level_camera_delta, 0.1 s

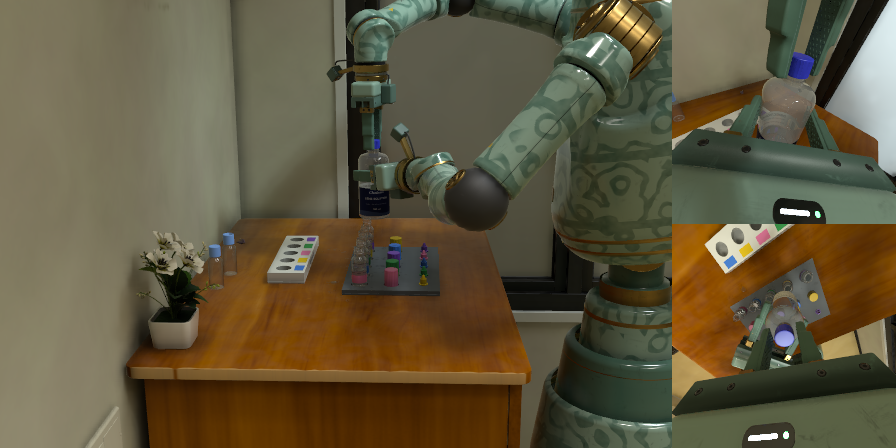R 66 264 1661, 1 100 -1, 35 0 94, 33. L 67 326 1662, -50 13 85, 86 0 51, 59. Base. Camera 520, -1 25 97, 100 2 0

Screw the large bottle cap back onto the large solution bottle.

R501500499500500501485 L500500500500500500495 B500500500
